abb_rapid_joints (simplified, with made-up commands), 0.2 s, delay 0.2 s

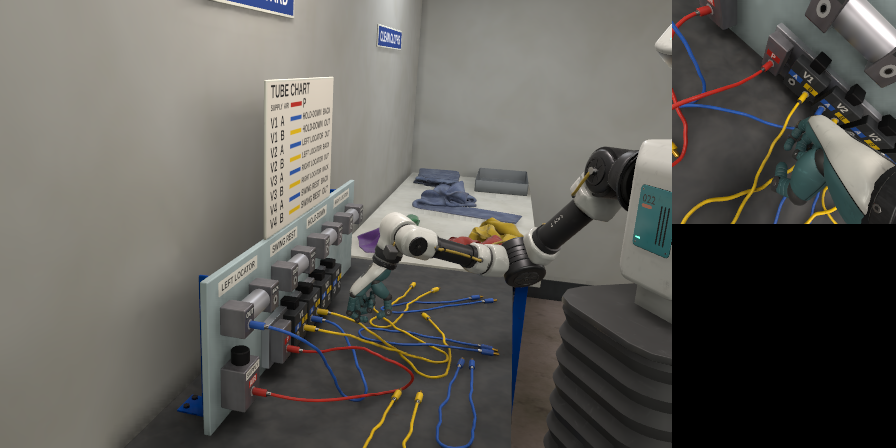R joints 7 39 105 36 -88 32, 427 -404 929, -24 20 -95, 90 -33 -29, 10, tips 18 29 106, 18 65 108, 6 44 74, -10 40 66, -21 40 59. Torso joints 425. Base. Camera 814 812 1510, -22 -94 -26, -97 22 3
MoveAbsJ [6.8,39.2,105.2,35.7,-88.3,32.1], v10, fine, tool0;
g_MoveTo 9.7;
Set_thumb [17.8,29.4,105.8];
Set_index [17.9,64.7,107.5];
Set_middle [6.1,43.6,74.1];
Set_ring [-10.0,39.7,65.6];
Set_little [-21.2,39.5,59.4];
Set_torso [424.7];
Set_base [0.0,0.0,0.0];

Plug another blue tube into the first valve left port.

MoveAbsJ [2.4,48.6,107.0,58.5,-88.0,6.9], v500, fine, tool0;
Set_thumb [17.7,29.4,105.8];
Set_index [17.9,64.5,107.5];
Set_middle [6.0,43.7,74.3];
Set_ring [-10.0,39.7,65.2];
Set_little [-20.8,39.5,59.5];
Set_base [0.1,-0.1,0.0];
